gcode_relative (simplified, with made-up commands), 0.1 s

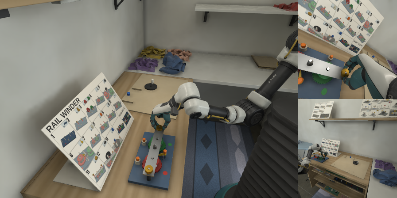R 556 -307 77, 1 0 -100, 69 -73 0, 18, tips 11 30 123, 25 66 125, 5 62 124, -10 43 56, -22 42 51. Base. Camera 828 284 642, -29 -79 -54, -94 34 0

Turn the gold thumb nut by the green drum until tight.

G91 G1 X0.0 Y0.0 Z0.0 A0.0 B0.0 C0.0 S4.0
M100 (thumb) -7.8 -17.0 12.0
M100 (index) 1.0 10.0 5.0
M100 (middle) -0.1 6.8 3.9
